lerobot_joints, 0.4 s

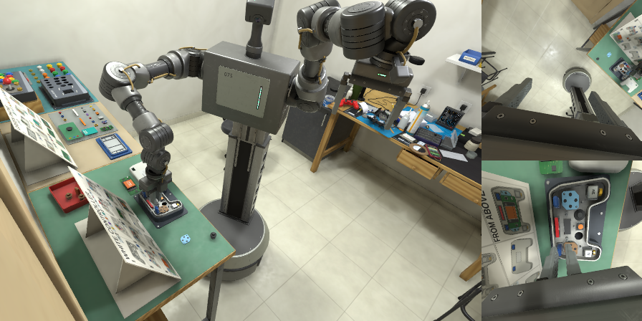R joints 97 15 -118 94 -66 3 95, 530 -150 88, 3 -6 -100, -96 28 -4, 15. L joints 146 -6 141 61 -80 115 69, 481 412 617, 0 0 -100, 0 -100 0, 110. Torso joints 813. Camera 1126 328 914, -74 -21 -63, -37 92 12
{"right_j1.pos": 96.7, "right_j2.pos": 14.5, "right_j3.pos": -118.2, "right_j4.pos": 94.3, "right_j5.pos": -66.1, "right_j6.pos": 2.5, "right_j7.pos": 95.3, "right_grip.pos": 13, "left_j1.pos": 146.2, "left_j2.pos": -5.6, "left_j3.pos": 141.2, "left_j4.pos": 60.6, "left_j5.pos": -79.9, "left_j6.pos": 114.7, "left_j7.pos": 69.4, "left_grip.pos": 100, "t1.pos": 812.9}

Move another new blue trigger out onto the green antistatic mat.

{"right_j1.pos": 93.8, "right_j2.pos": 14.4, "right_j3.pos": -117.7, "right_j4.pos": 88.4, "right_j5.pos": -63.4, "right_j6.pos": 4.3, "right_j7.pos": 100.6, "right_grip.pos": 13, "left_j1.pos": 146.2, "left_j2.pos": -5.6, "left_j3.pos": 141.3, "left_j4.pos": 60.7, "left_j5.pos": -80.3, "left_j6.pos": 114.6, "left_j7.pos": 69.1, "left_grip.pos": 100, "t1.pos": 813.8}
